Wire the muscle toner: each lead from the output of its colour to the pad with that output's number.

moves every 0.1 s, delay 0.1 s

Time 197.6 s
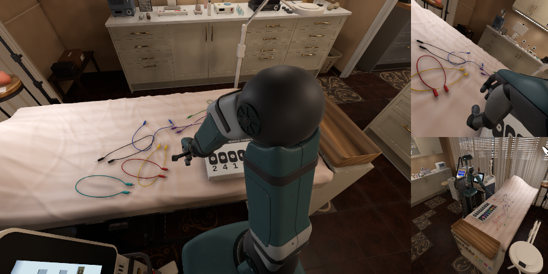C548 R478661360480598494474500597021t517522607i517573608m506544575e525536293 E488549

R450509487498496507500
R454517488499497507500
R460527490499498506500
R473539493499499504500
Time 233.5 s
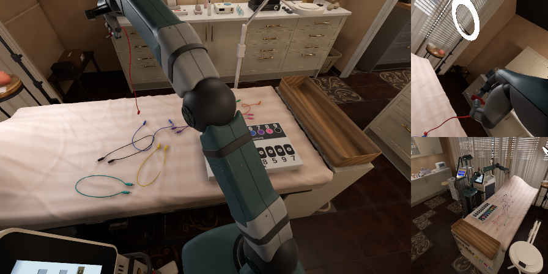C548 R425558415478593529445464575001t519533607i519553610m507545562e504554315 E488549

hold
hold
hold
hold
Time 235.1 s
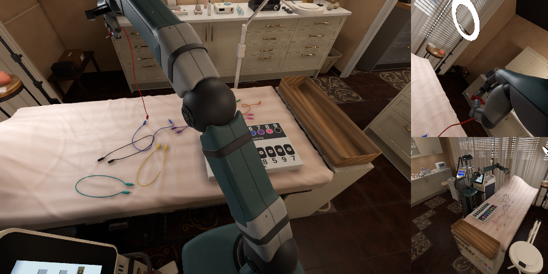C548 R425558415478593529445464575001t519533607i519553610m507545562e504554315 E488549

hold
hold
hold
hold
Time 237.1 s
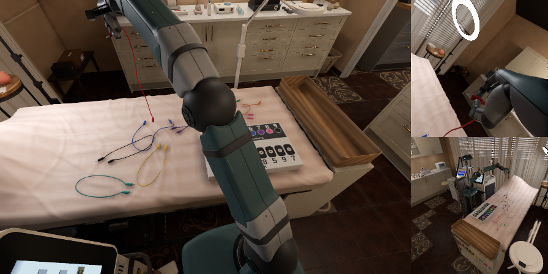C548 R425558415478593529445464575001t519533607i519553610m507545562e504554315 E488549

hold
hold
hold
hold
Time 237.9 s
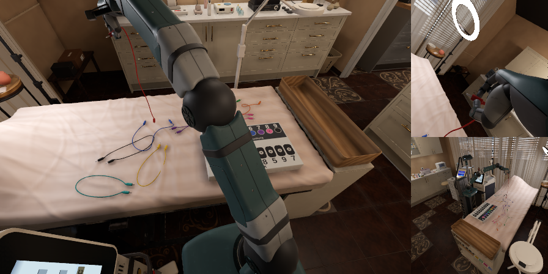C548 R425558415478593529445464575001t519533607i519553610m507545562e504554315 E488549

Rt500509494
hold
hold
hold
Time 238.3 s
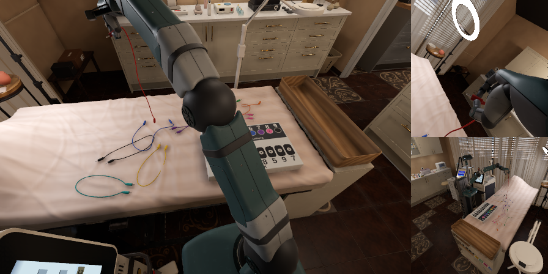C548 R425558415478593529445464575001t519533607i519553610m507545562e504554315 E488549

hold
hold
hold
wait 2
R500501500
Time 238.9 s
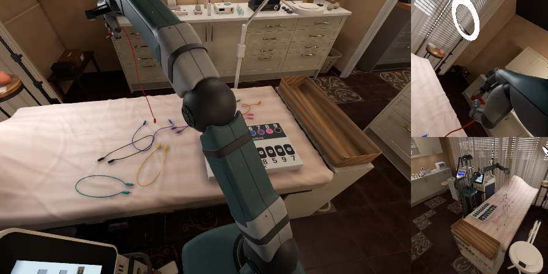C548 R425558415478593529445464575001t519533607i519553610m507545562e504554315 E488549

R501508500499499498500
R502517501498498495500
R503528501498497493500
R504536502497496491500
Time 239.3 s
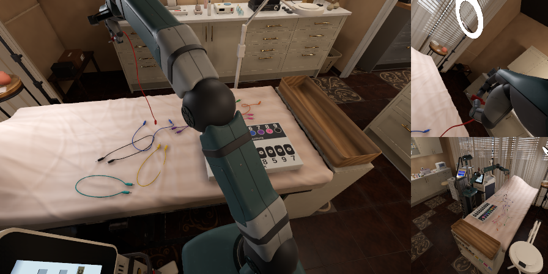C548 R426563416483595527442468575001t519533607i519553610m507545562e504554315 E488549

R510541503496496488500
R516544506495495486500
R526539510496496486500
R536533512498496487500
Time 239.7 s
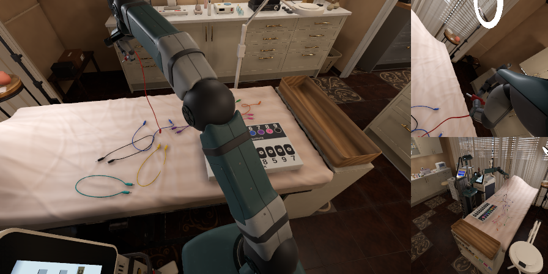C548 R434583418501598520432486572001t519533607i519553610m507545562e505556318 E488549

R541529513500497489500t501510494
R542528513501497490500
R540530513502497491500t501509494
R539531513503497492500t500509494
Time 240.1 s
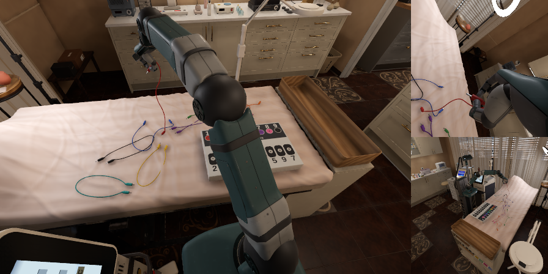C548 R449594423513597521427495568001t519533607i519553610m507545562e509554318 E488549

R537534512503496492500
R535536512504496493500
R534539512505497494500
R532541510506497494500
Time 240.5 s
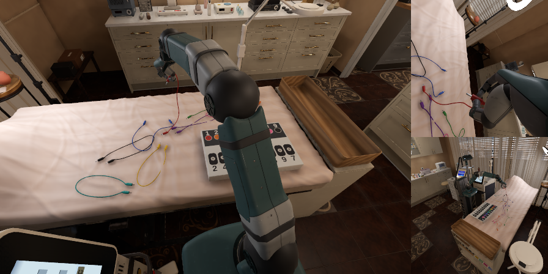C548 R465609428522594528423499564001t519533607i519553610m507545562e515551318 E488549

R530543509506497494500
R529543509506497495500
R529544508506497495500
R529543506506498495500
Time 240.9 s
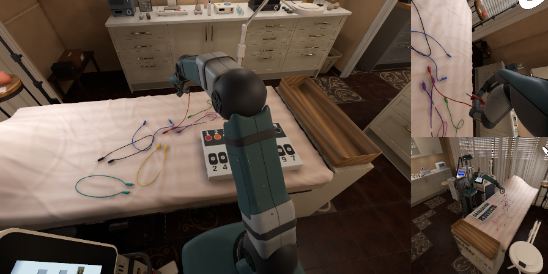C548 R478628433528589537420500560001t519533607i519553610m507545562e518551320 E488549

R530542503506498496500
R531542501506499496500
R533540496506499496500
R535539491506500496500
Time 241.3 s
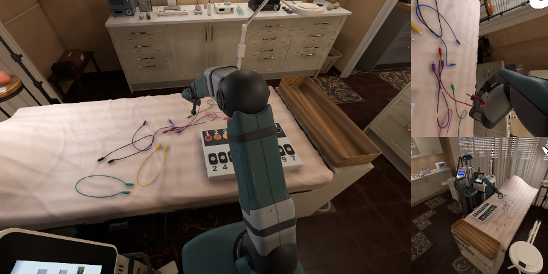C548 R493648433534582546419500559001t519533607i519553610m507545562e522554324 E488549

R534537485505500496500
R532535480505500496500
R527533472506499495500
R521529467506498496500t500510494
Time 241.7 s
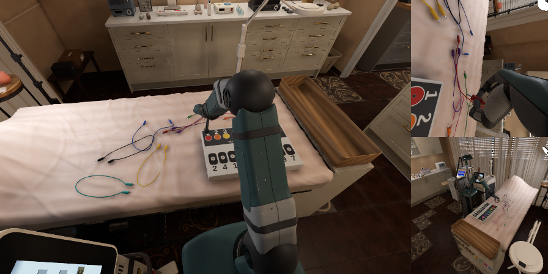C548 R505662427538577552419500559001t519533607i519553610m507545562e524555326 E488549

R513525468504498496500
R508522472503497497500t500512492i503483486
R504519483502498498500t501515491i504481485
R502516493t500511493i503484488m500501500
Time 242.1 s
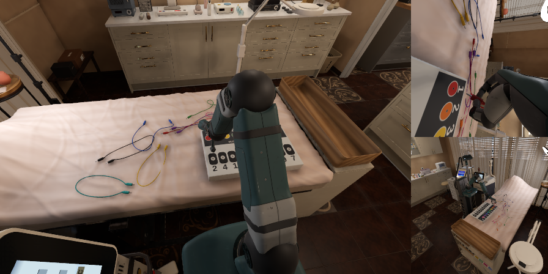C548 R510673413539571559417500555001t520533607i519553609m507545562e525556327 E488549

R501510498t500509495i503486490
hold
hold
hold
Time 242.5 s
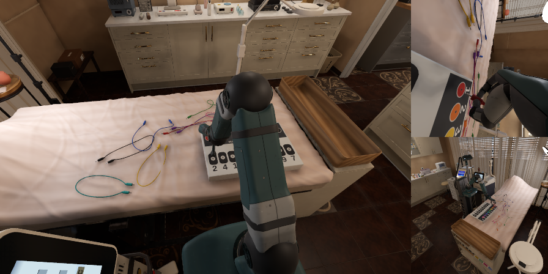C548 R510676413539571559417500555001t520533607i519553609m507546562e524558329 E488549

hold
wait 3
R497506502
R495512504
R496513506501499500500
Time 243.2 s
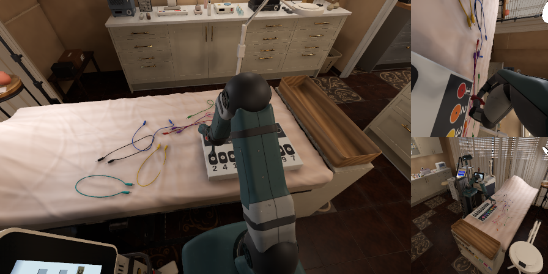C548 R509677414539571559417500555001t520533607i519553609m507546562e524558329 E488549

R497510506
R498507506
R499504505
R500503502
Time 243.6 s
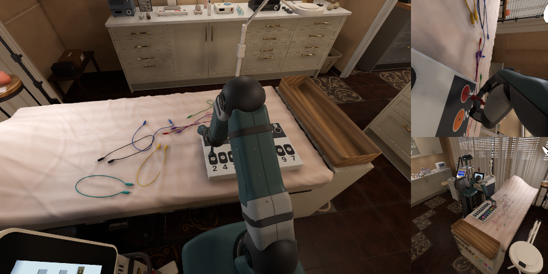C548 R508681416539570560416500555001t519533607i519553609m507546562e523563333 E488549

Rt500511493i504484488
Rt500514491i504482486
R500501500t501516490i505480484
Rt501518488i505479482
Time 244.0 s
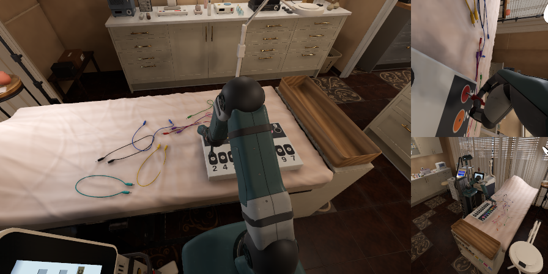C548 R508682417539570560416500555001t519533607i519553609m507546562e523563333 E488549

Rt502520487i506477480
Rt502521486i506476479
hold
hold
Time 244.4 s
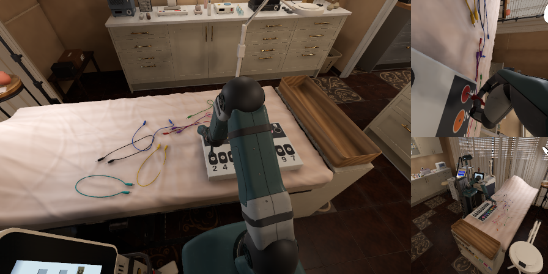C548 R508682417539570560416500555001t519533607i519553609m507546562e523563333 E488549

R500499500
R500498501
R501498500t502519487i506477481
R502499499500501500500t501515490i505480484m500500499
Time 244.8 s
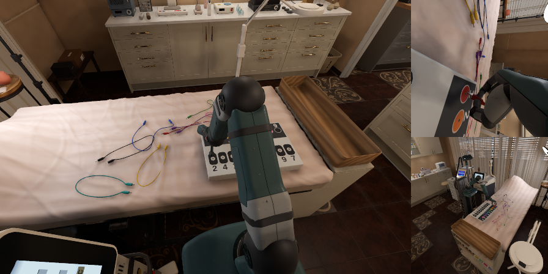C548 R508681417539570560416500555001t519534607i519553609m507546562e523563333 E488549

R502501499t500511493i504483488m500500498
R501503500t499508495i503486490m500500499
R500503500500500500500
R500502500m500500501
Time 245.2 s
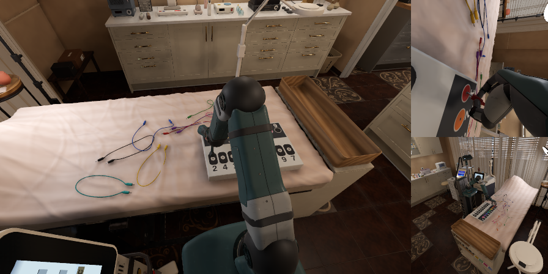C548 R508682416539571559416500555001t519533607i519553609m507546561e523563333 E488549

Rt500511493i504484488
Rt500509494i503486490
Rt500510494i503485489
Rt500512492i504483487m500500501
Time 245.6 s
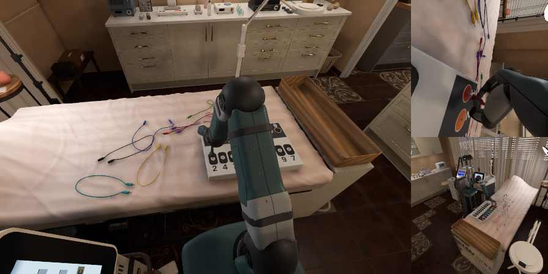C548 R508682416539571559416500555001t519533607i519553609m507546562e523563334 E488549

Rt501515491i505481486
Rt500510494i503484489m500500499
R500502502t500507496i503488492m500500499
R500503502t500506496
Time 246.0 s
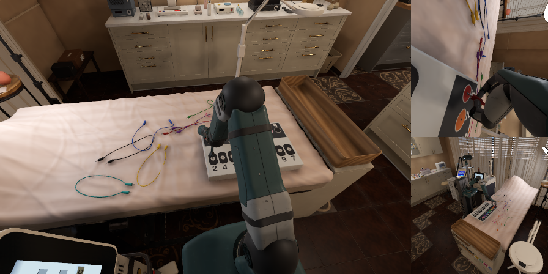C548 R508682416539571559416500555001t519533607i519553609m507546562e523563334 E488549

R499502499501499499500t500505496i503489492m500500501
R498501497503498498500i502489493
R497500495503497498500t500504497
R497500494503497498500i502490494
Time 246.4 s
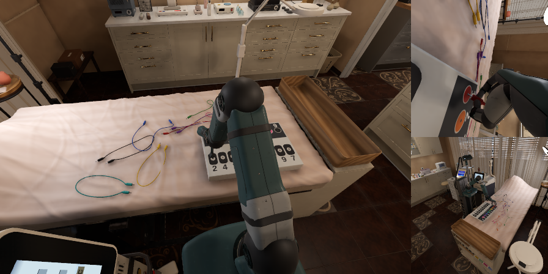C548 R508682416539568562415500553001t518533607i519553609m507546562e522564334 E488549

R497500493503497498500t501503497
R498501493503498498500i500491494
R499501495t501502497
hold
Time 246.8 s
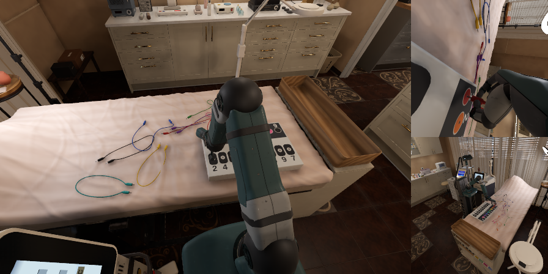C548 R507682414538564566413500550002t518533608i519553610m507546562e522563333 E488549

R500501499500500500500i502492495
Rt500502498
Rt500505497i502490494m500499502
R500502498t501512493i503484488m500499503
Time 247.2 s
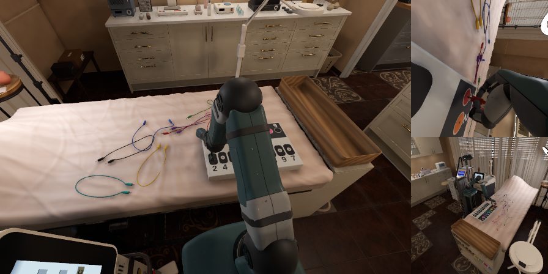C548 R506681414538564567413500550002t519532607i520553609m507546562e521563333 E488549

Rt502520487i505478481
R499503499t503522485i506476479m499500500
R499505499m500500499
R500505499m500500498
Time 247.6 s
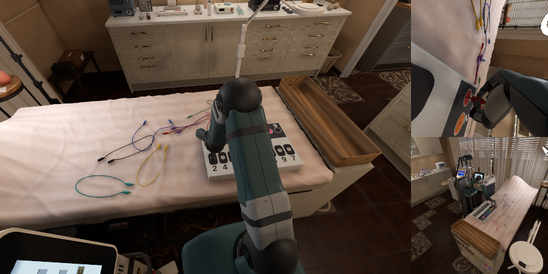C548 R506682413538564567413500550001t518533608i519553610m506545565e521564334 E488549

R500506499
hold
R500504499
hold
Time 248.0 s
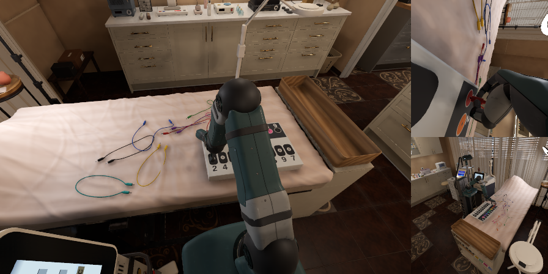C548 R506683413538564567413500550001t518533608i519554610m507545563e521564334 E488549

hold
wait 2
R500502500500500500500t503518490i505480484
R500501501t501506497i502492496
R500500501t500499500i500501500
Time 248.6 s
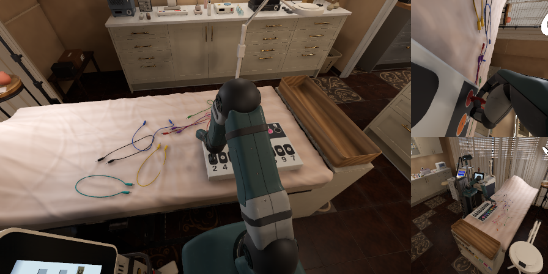C548 R506683413538564567413500550001t518533608i519554610m507544563e521565334 E488549

R500500501499501501500t500496500i499503500
R501498501496503503500t500495500i499505500
R502495501492505505500t499492499i498513498m500499505
R503494501489507507500t499495499i499510498m500500506
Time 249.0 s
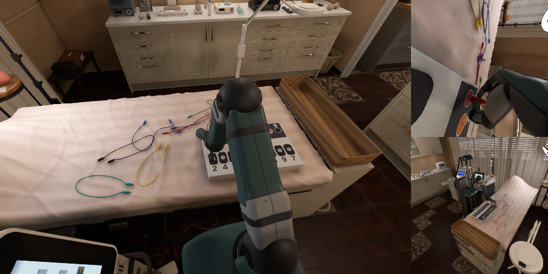C548 R506682413538568563415499552007t518529608i518557610m507544563e521564333 E488549

R503493501488509508500t499501499i499505499m500501507
R502493502488510508500t500505499i500500499m500500506
R502494501489510509500m500499506
R502495501490511509500m499499506
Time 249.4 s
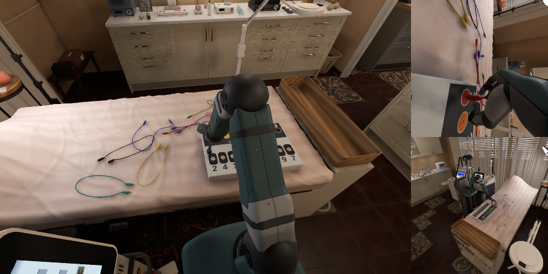C548 R507680413535583543424499565010t517529607i518565608m507544572e524559330 E488549

R502496501490511509500i500499500
R501497501491512509500m500500503
R501499501492512509500m500501502
R501499501492513509500m500501501
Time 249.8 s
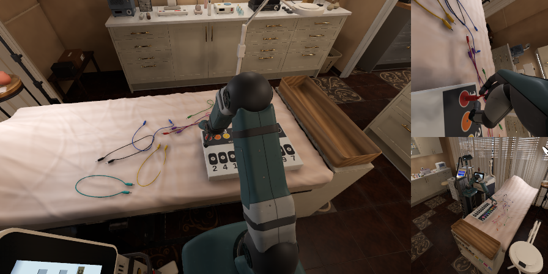C548 R508679413530591527435499576009t517530606i518565608m506543576e525558329 E488549

R501499500493513510500
R500499500494513510500
R500500500494513509500m500500499
R501500500495514509500
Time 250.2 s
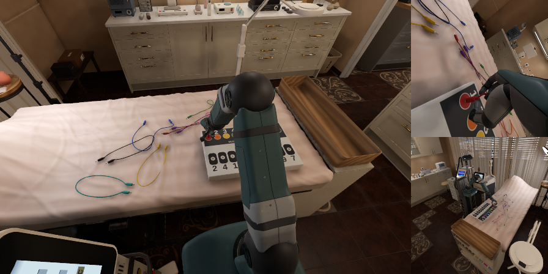C548 R508679412520597512451499587009t517530606i518564608m506544577e525558329 E488549

R501499500496514510500m500500498
R501499500496514510500
R501500500497513509500
R501500500498512508500
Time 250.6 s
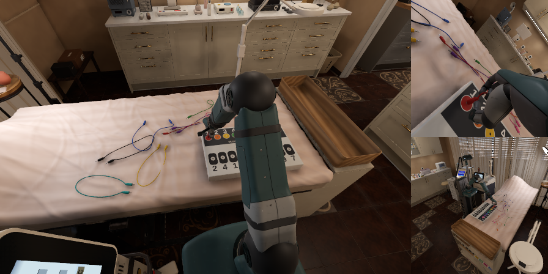C548 R507679412508600503470500595009t517530606i518564608m506544575e526558329 E488549

R500500500498509506500
R500500500499505503500
hold
hold
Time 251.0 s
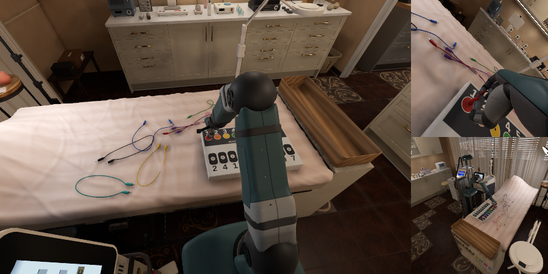C548 R507679412500600500481500598009t517530606i518564608m506544574e527558329 E488549

R500499500500500500500
Rt500505500i500495500
R499500499
R498500499i501495500
Ri501495500
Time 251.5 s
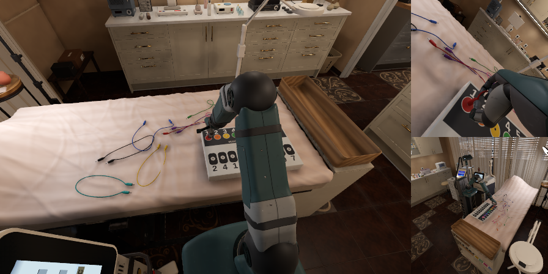C548 R507679412500600500481500598004t517533606i518561608m506543574e527558329 E488549

Rt500501500i501495500
R500501500t500501500i500495500
Rt500502500i500495500
R501502500t500503500i500495499
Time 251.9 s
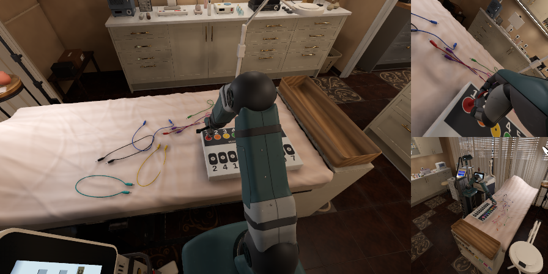C548 R507679411500600500481500598000t517535607i519555608m506543574e526558329 E488549

R501503500t500498500i501495499
R501505500i500497499
R501506500t501504498i501496498m500500499
R501506500m500500498
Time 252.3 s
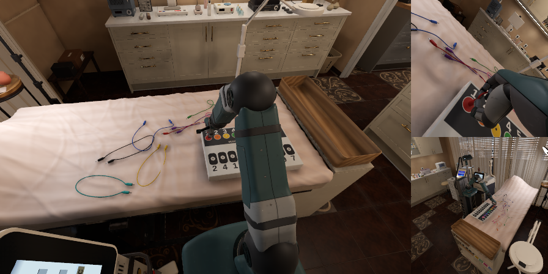C548 R507679412500600500481500598000t517534606i519552608m506543574e527558330 E488549

R501506500m500500498
R501508500t501505498m500500498
R500509500t501506498i501496498m500500498
R500510499i501495497m500500498
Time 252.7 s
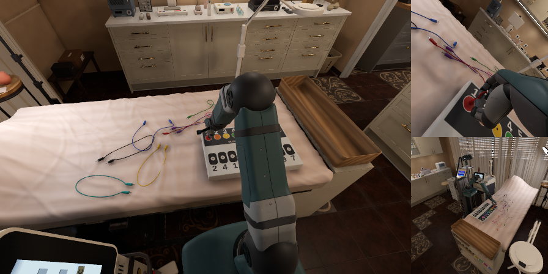C548 R507681412500600501481499598000t518535606i519553607m506544572e526559331 E488549

R500511498t501507497i501494497
hold
hold
R501507499t501508497i500492497m500500499
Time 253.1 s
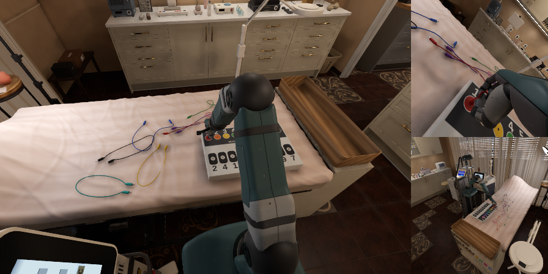C548 R507682412500600501481499598000t518535605i520554607m506544570e526560332 E488549

hold
Rt501509497i501491496m500500499
R500503499t500502501i500499500m500500501
R500501500500500500500t499489505i498515504m500500502
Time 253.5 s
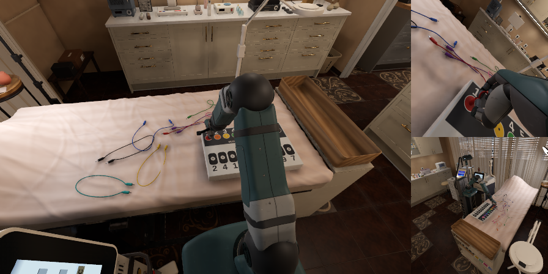C548 R507682412500600501481499598000t517535606i519553607m506544570e526560332 E488549

Rt497481505i496526504
Rt496478505i496527504m500500502
R501500500t499486501i498516501m500500504
Rt501493500i500506500
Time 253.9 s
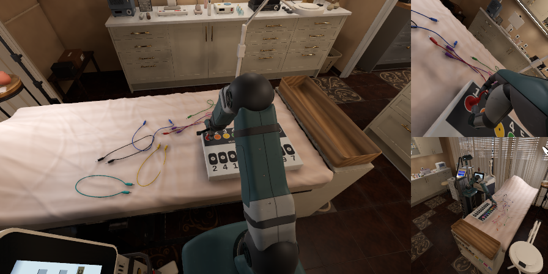C548 R507682412500600501481499598025t515519611i516576612m506544572e526560331 E488549

R500499500i500501500
R500499500
Rm500500499
hold
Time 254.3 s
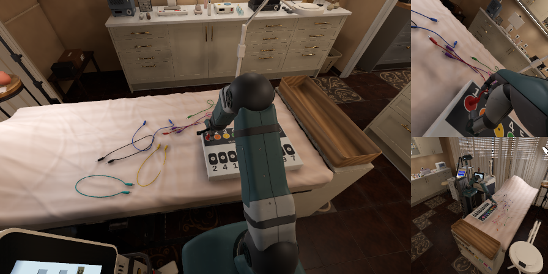C548 R507682412500600501481499598035t516513611i515582612m506544575e526559331 E488549

R500499500
hold
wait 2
R500499500
R500497500
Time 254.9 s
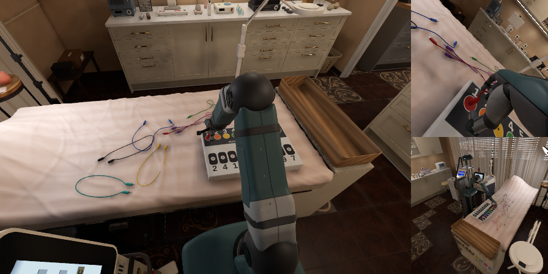C548 R507681412500600501481499598035t516513611i515581612m506544574e526559331 E488549

R500495500
R500494500
R500490500
R500485500
